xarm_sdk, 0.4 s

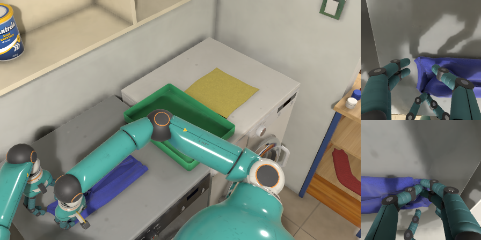R 478 182 36, 27 5 -96, -3 100 5, 0, tips 0 -6 143, 12 7 146, -12 4 145. L 576 203 42, -3 0 -100, 2 -100 0, 44, tips 0 31 145, 12 -30 147, -12 -30 147. Base. Camera -121 309 1003, 48 -49 -72, -72 -69 -1
right.set_servo_cartesian([477.8, 182.1, 36.3, 177.3, 15.5, -179.1])
right.set_gripper_position(0)
right.move_thumb(0.0, -5.8, 142.9)
right.move_index(11.5, 7.0, 145.8)
right.move_middle(-11.5, 4.1, 144.7)
left.set_servo_cartesian([576.2, 203.2, 41.9, 179.9, 1.6, 1.4])
left.set_gripper_position(294)
left.move_thumb(0.0, 31.0, 145.4)
left.move_index(11.5, -29.7, 146.7)
left.move_middle(-11.5, -29.8, 146.8)
base.move(0.0, 0.0, 0.0)

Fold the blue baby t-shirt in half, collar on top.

right.move_thumb(0.0, -3.9, 142.2)
right.move_index(11.5, 3.0, 144.3)
right.move_middle(-11.5, 3.8, 144.5)
left.set_servo_cartesian([573.1, 202.4, 31.6, 179.7, 0.7, 1.4])
left.set_gripper_position(295)
left.move_thumb(0.0, 31.2, 145.3)
left.move_index(11.5, -29.8, 146.6)
left.move_middle(-11.5, -29.9, 146.8)
base.move(-0.1, -0.1, 0.0)
